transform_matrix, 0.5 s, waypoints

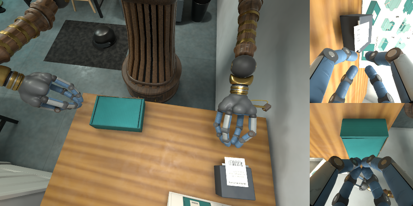R 701 -135 977, -5 64 -77, -75 48 45, 7, tips 0 -13 179, 13 0 179, 0 14 179, -13 0 179. L 744 482 925, 89 2 -46, 29 74 61, 30, tips 0 25 179, 25 0 178, 0 -25 179, -25 0 179. Base. Camera 881 234 1531, -38 -10 -92, -17 98 -4
right matrix: -0.660 -0.749 -0.051 0.701 -0.597 0.483 0.640 -0.135 -0.455 0.453 -0.766 0.977; gripper: 0.007; thumb: 0.000 -0.013 0.179; index: 0.013 0.000 0.179; middle: 0.000 0.014 0.179; ring: -0.013 0.000 0.179
left matrix: -0.347 0.294 0.890 0.744 0.676 0.737 0.020 0.482 -0.650 0.608 -0.455 0.925; gripper: 0.030; thumb: 0.000 0.025 0.179; index: 0.025 0.000 0.178; middle: 0.000 -0.025 0.179; ring: -0.025 0.000 0.179
base: 0.000 0.000 0.000

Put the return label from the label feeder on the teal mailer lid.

right matrix: -0.661 -0.749 -0.051 0.702 -0.593 0.480 0.646 -0.136 -0.460 0.457 -0.761 0.976; gripper: 0.006; thumb: 0.000 -0.013 0.178; index: 0.013 0.000 0.178; middle: -0.001 0.013 0.179; ring: -0.013 0.000 0.178
left matrix: -0.327 0.247 0.912 0.733 0.685 0.727 0.048 0.511 -0.651 0.641 -0.407 0.927; gripper: 0.031; index: 0.025 0.000 0.179; middle: 0.000 -0.026 0.179
